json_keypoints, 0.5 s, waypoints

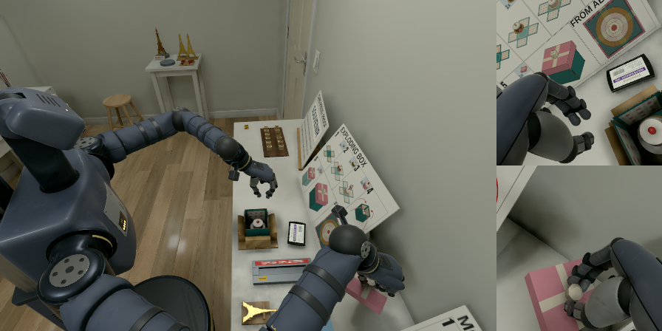R 662 -414 135, 0 -1 -100, 93 -38 0, 15, tips 15 30 125, 24 60 126, 6 60 125, -10 41 60, -21 40 54. L 561 -25 128, 2 -2 -100, -93 37 -3, 15, tips 15 -32 124, 24 -61 125, 6 -62 126, -10 -40 66, -22 -39 60. Base. Camera 288 -563 756, 29 71 -64, 91 -41 -4
{"right": {"points": [662.2, -413.7, 255.0, 645.8, -407.8, 135.0, 678.3, -421.1, 135.0], "thumb": [14.8, 29.9, 124.6], "index": [24.2, 60.2, 125.8], "middle": [6.1, 59.8, 125.3], "ring": [-9.8, 40.6, 60.1], "little": [-21.3, 40.0, 54.5]}, "left": {"points": [558.3, -22.5, 247.6, 545.1, -18.3, 127.1, 577.3, -31.1, 128.1], "thumb": [15.1, -31.7, 124.4], "index": [24.0, -60.8, 125.1], "middle": [5.9, -61.8, 125.7], "ring": [-10.0, -39.9, 65.9], "little": [-21.7, -39.1, 59.8]}, "base": [0.0, 0.0, 0.000]}

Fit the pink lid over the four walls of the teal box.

{"right": {"points": [549.9, -360.2, 255.0, 540.7, -356.5, 135.0, 559.6, -364.4, 135.1], "thumb": [16.4, 38.0, 122.6], "index": [23.1, 54.5, 124.0], "middle": [6.1, 57.1, 123.6], "ring": [-9.8, 41.6, 58.1], "little": [-21.1, 41.1, 52.8]}, "left": {"points": [635.5, 57.5, 257.6, 623.4, 61.6, 137.1, 655.4, 48.6, 138.4], "thumb": [15.4, -32.2, 124.6], "index": [24.1, -61.0, 125.0], "middle": [5.9, -61.7, 125.8], "ring": [-10.0, -39.8, 65.8], "little": [-21.3, -39.2, 59.0]}, "base": [-0.2, 0.0, -0.001]}
